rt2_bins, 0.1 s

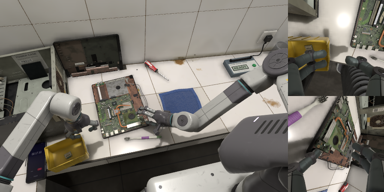R 477 100 65, 52 63 -58, 37 45 82, 70, tips 0 -44 145, 12 44 147, -12 44 147. L 432 374 115, 0 0 -100, 18 -98 0, 37, tips 0 27 129, 12 -26 131, -12 -26 131. Camera 77 196 892, 53 -12 -84, -21 -98 1

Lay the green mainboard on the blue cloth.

0 128 128 128 128 128 128 81 128 128 128 128 128 128 128 128 128 136 111 126 128 128 126 181 128 128 128 128 128 128 128 128 128
